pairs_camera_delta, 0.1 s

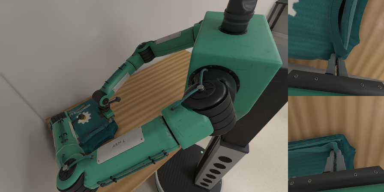R -220 155 960, 5 69 72, 68 50 -53, 4. L -383 262 865, 5 70 71, 67 51 -54, 5. Base. Camera 884, -5 -70 -72

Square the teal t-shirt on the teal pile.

R: position x=+1 y=+0 z=+0 rotation rx=+0.0 ry=+0.1 rz=-0.1 grip=-4 | L: position x=+0 y=+1 z=-1 rotation rx=-0.1 ry=+0.0 rz=+0.0 grip=-5 | base forward=+0 left=+0 turn_left=+0.0
